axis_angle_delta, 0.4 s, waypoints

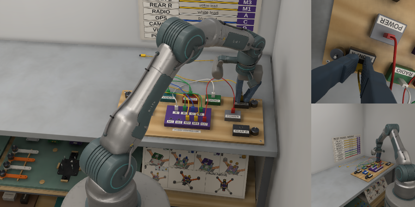R 349 -538 821, 3 4 -100, 33 94 5, 11. Base. Camera -898 60 1964, 74 -16 -65, -24 -97 -3

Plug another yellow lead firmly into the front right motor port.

position: -0.1 0.3 -1.1; rotation: 0.79 0.60 0.08 1.6; gripper: 0.0
base: 0.0 0.0 0.0
